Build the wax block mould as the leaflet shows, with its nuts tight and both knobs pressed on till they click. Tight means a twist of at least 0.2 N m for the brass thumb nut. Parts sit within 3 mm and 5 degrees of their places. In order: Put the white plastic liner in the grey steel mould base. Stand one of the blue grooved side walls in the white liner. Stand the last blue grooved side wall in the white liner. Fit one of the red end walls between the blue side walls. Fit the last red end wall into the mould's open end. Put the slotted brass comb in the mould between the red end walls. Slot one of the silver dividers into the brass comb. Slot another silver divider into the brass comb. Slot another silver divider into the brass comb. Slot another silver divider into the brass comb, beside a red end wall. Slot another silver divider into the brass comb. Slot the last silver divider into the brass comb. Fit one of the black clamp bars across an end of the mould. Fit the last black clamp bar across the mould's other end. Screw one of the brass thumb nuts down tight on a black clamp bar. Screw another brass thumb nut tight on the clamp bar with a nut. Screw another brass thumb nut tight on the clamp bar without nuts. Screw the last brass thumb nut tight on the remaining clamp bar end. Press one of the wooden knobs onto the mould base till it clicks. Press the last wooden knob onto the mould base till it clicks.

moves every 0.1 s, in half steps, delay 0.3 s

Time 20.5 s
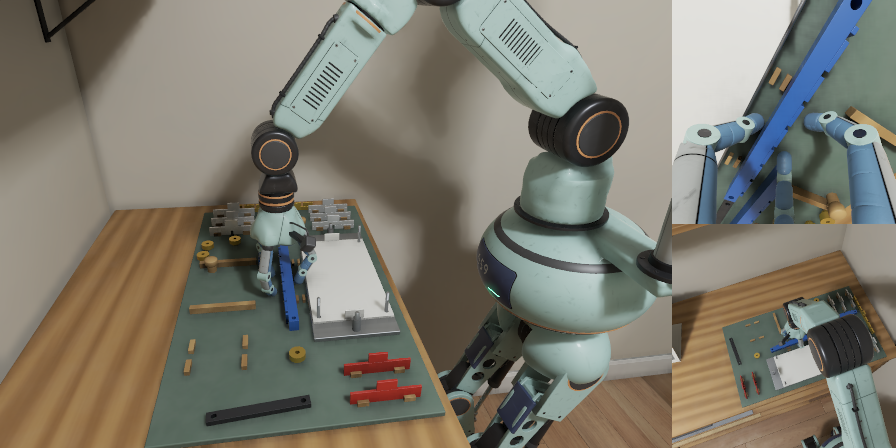C528 R476614419499600500401499483049t500467647i528516647m472517647e535488430

Rt500499500i496497500m504498500
Ri495497500m504498500
Ri495497500m505498500
Ri495497500m504498500
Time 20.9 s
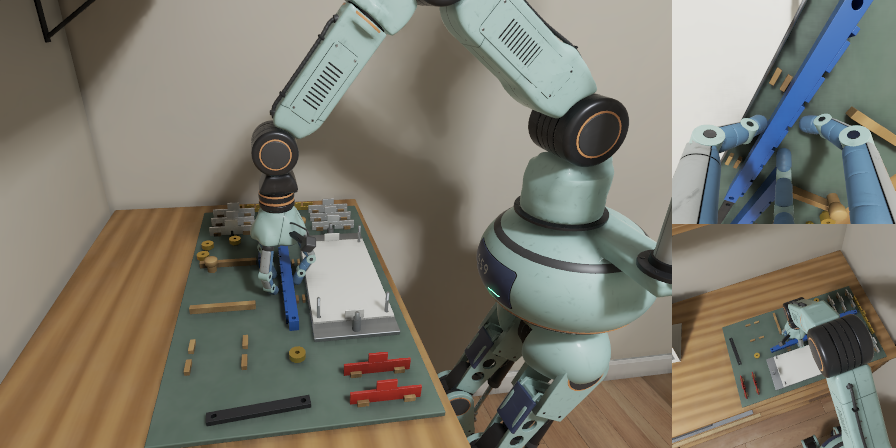C528 R477614419499600500401499483039t500471647i523513647m477513647e535488430

Ri495497500m504497500
Ri495497500m504497500
Ri495497500m504497500
Ri495497500m505498500
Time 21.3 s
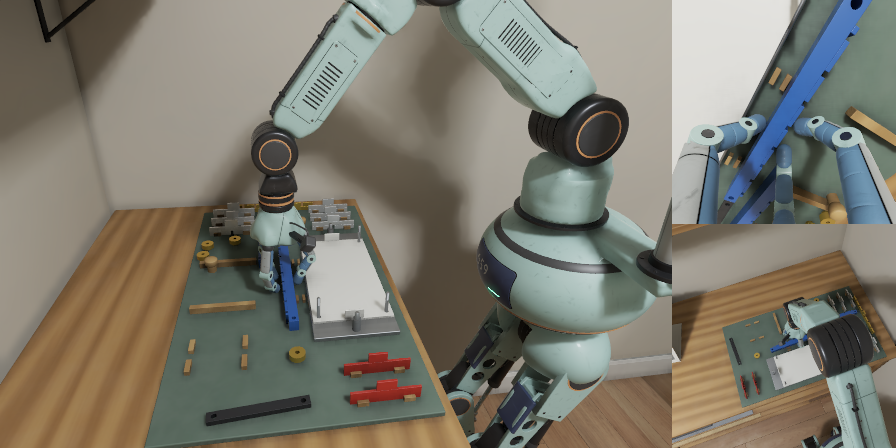C528 R476614419499600500401499483030t500470647i517509647m482510647e535488430

Ri495497500m505498500
Ri495497500m505497500
Ri495497500m505497500
Ri494497500m505497500
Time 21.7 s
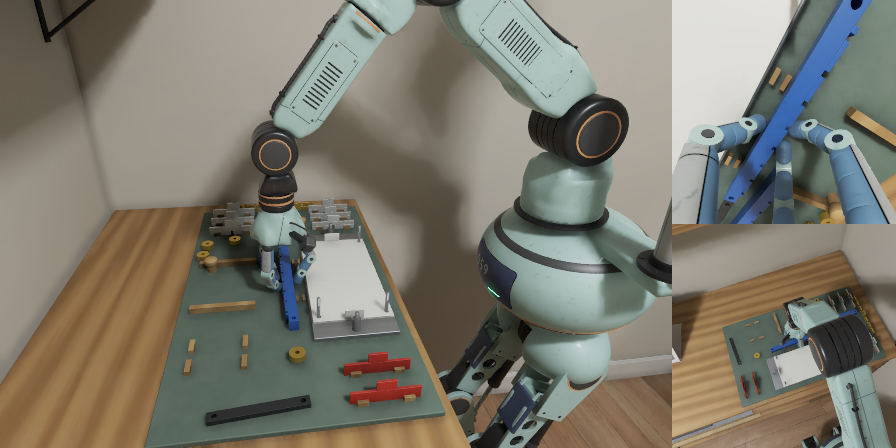C528 R476614419499600500401499483023t500470647i512507647m486508647e535488430

Ri499499499m505497500
Rt500504499i495497497m504498498
R502502500t500510497i488493492m510494493
Rt500515494i481489486m516490487
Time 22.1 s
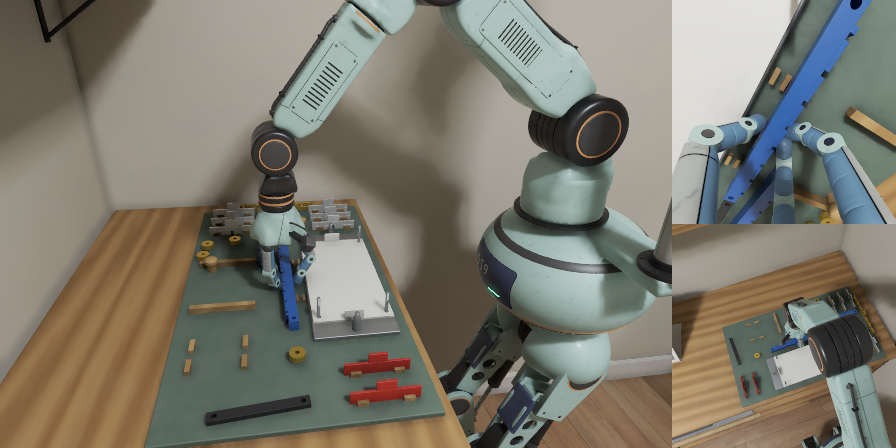C528 R476614419499600500401499483016t500470647i507504648m492505647e535488430

Rt500516494i480488485m518489486
Ri480488486
R500496500
R500484500
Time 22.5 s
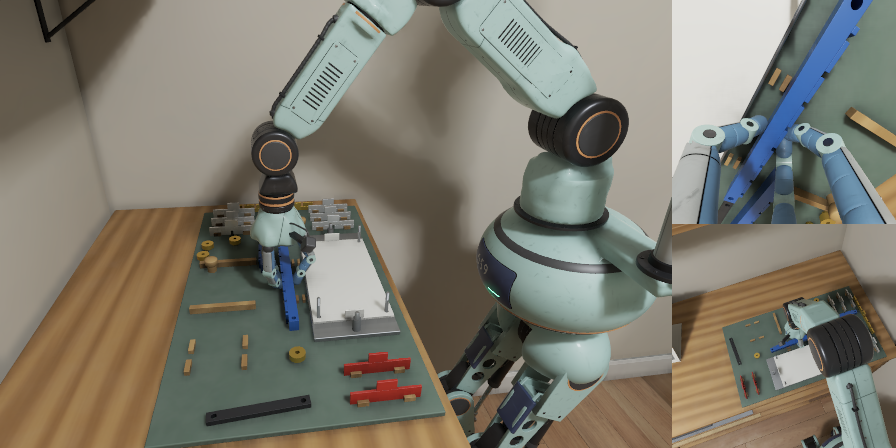C528 R477614419499600500401499483011t500472646i505504647m494504646e535488430

R500470500
R502456502
R507446503
R515442503
